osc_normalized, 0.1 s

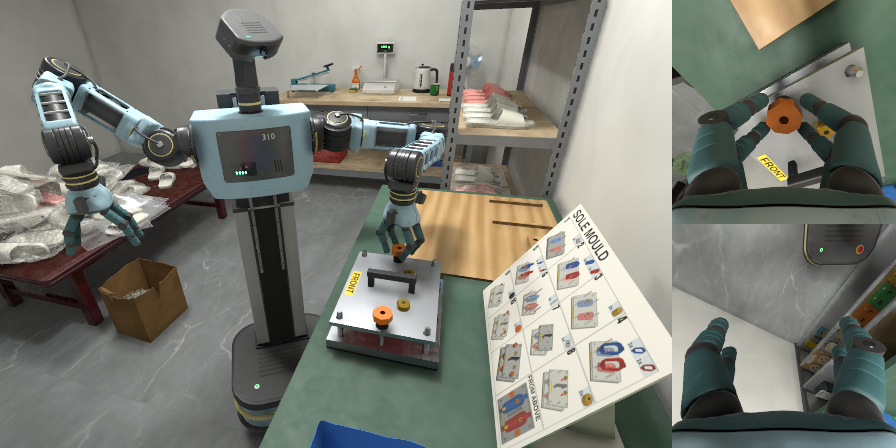R 302 -360 197, 0 0 -100, 0 100 0, 112, tips 19 -66 131, 19 66 131, -19 66 131, -19 -66 131. L 401 310 112, -1 0 -100, 87 50 -1, 31, tips 19 24 131, 19 -24 131, -19 -24 131, -19 24 131. Base. Camera 1104 -10 603, -86 20 -48, 24 97 -3

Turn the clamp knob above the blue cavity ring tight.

[0.000, 0.000, 0.000, 0.000, 0.000, 0.000, -1.00, 0.000, 0.000, 0.000, 0.000, 0.000, 0.000, 0.000, 0.000, 0.000, 0.000, 0.000, 0.000, 0.000, 0.000, 0.000, 0.005, -0.014, 0.309, 0.43, 0.000, 0.000, 0.000, 0.000, 0.000, 0.000, 0.000, 0.000, 0.000, 0.000, 0.000, 0.000, 0.000, 0.000, 0.000]
